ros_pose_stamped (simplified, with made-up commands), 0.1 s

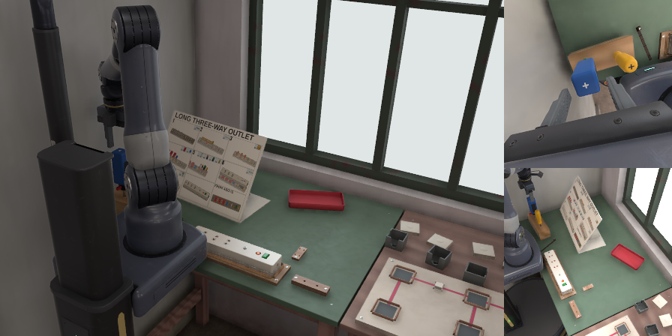R 239 271 244, 0 0 -100, 7 -100 0, 60. Base. Camera -794 -747 882, 78 43 -45, 49 -87 3
pose: {position: {x: 0.2393, y: 0.2710, z: 0.2441}, orientation: {x: -0.999, y: -0.035, z: 0.002, w: 0.001}}
gripper: {position: 0.0598}
base: {forward: 0.0000, left: 0.0000, turn_left: 0.000}

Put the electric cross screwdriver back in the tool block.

pose: {position: {x: 0.2346, y: 0.2645, z: 0.2666}, orientation: {x: -0.999, y: -0.035, z: 0.003, w: 0.000}}
base: {forward: -0.0001, left: 0.0000, turn_left: 0.000}
